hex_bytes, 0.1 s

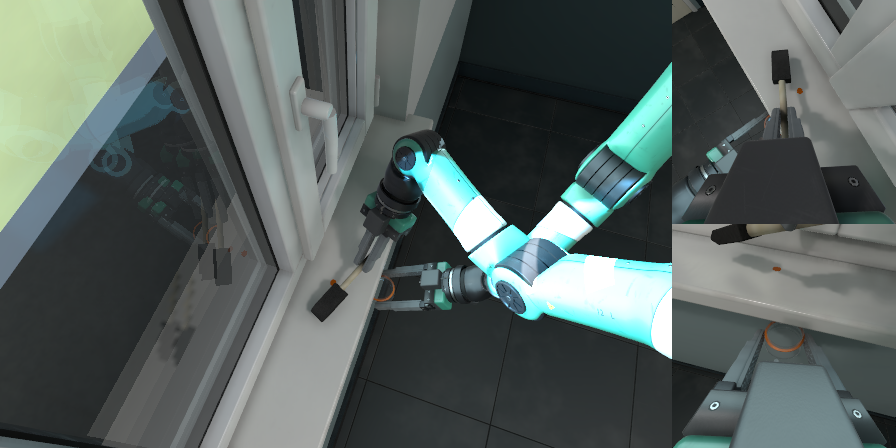R 57 933 351, -84 52 15, 17 0 98, 57. L 17 811 358, -33 89 -32, -69 0 72, 10. Base. Camera 1866, -4 88 47, 100 4 0

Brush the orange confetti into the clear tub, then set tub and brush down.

80080080080080080058B7BE82B7FB800800800FFF800800800
